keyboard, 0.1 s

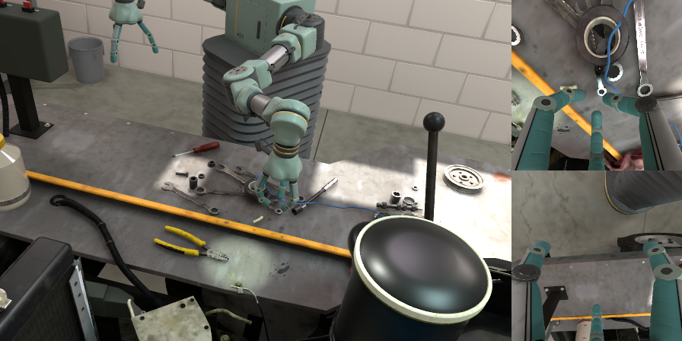R -348 590 1375, 0 100 0, 65 0 -76, 142, tips 0 -82 147, 71 41 147, -71 41 147. L 120 748 880, 0 100 0, 35 0 94, 31, tips 0 19 143, 24 -14 146, -21 -12 146. Camera 796, 5 60 80, 100 -9 0

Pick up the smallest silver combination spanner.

L> d1 f1 w1 e4 z2
